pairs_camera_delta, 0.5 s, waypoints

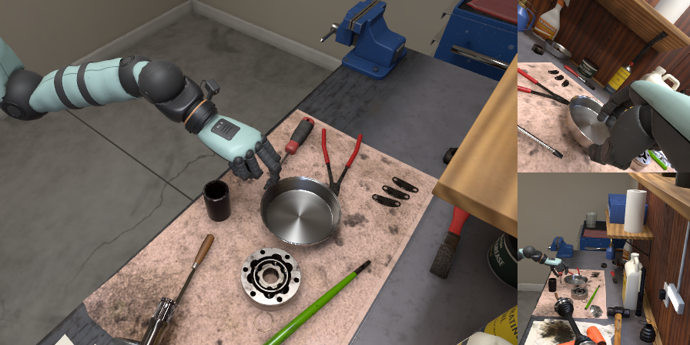R 4 3 681, 35 73 59, 78 12 -61, 35, tips 15 21 124, 23 72 125, 5 72 125, -11 40 66, -27 37 59. Base. Camera 615, -1 -63 -78

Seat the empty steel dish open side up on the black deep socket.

position x=+14 y=+37 z=+27 rotation rx=+0.1 ry=-0.1 rz=+0.0 grip=-13 thumb thumb_x=+0 thumb_y=+7 thumb_z=+0 index index_x=+0 index_y=-7 index_z=+0 middle middle_x=+0 middle_y=-7 middle_z=+0 ring ring_x=+0 ring_y=+0 ring_z=+0 little little_x=+0 little_y=+0 little_z=+0 | base forward=+0 left=+0 turn_left=+0.0
